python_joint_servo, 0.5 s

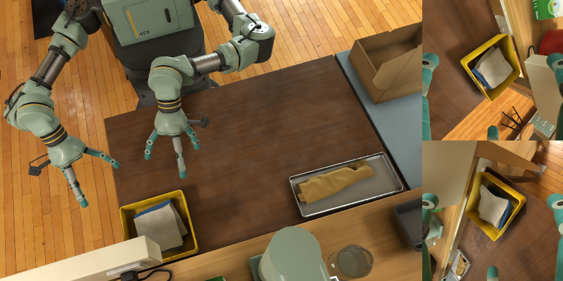R joints 76 43 -37 98 112 -127 -92, 610 -286 1057, 55 17 -81, -83 11 -54, 142, tips 0 -82 147, 71 41 146, -71 41 147. L joints 102 11 -80 88 102 -103 -67, 611 -44 1058, 55 -17 -82, 83 12 54, 142, tips 0 82 146, 71 -41 147, -71 -41 146. Torso joints 280. Base. Camera 1003 17 1953, -42 5 -91, 27 96 -7
right.servo_j([1.328, 0.758, -0.643, 1.716, 1.949, -2.221, -1.611])
right.gripper.move(0.142)
right.move_thumb(0.000, -0.082, 0.147)
right.move_index(0.071, 0.041, 0.146)
right.move_middle(-0.071, 0.041, 0.147)
left.servo_j([1.778, 0.190, -1.388, 1.535, 1.788, -1.802, -1.164])
left.gripper.move(0.142)
left.move_thumb(0.000, 0.082, 0.146)
left.move_index(0.071, -0.041, 0.147)
left.move_middle(-0.071, -0.041, 0.146)
torso.move(0.280)
base.move(0.000, 0.000, 0.000)

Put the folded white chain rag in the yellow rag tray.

right.servo_j([1.350, 0.787, -0.628, 1.746, 1.983, -2.245, -1.587])
left.servo_j([1.814, 0.234, -1.386, 1.603, 1.814, -1.823, -1.124])
base.move(0.000, 0.000, 0.001)
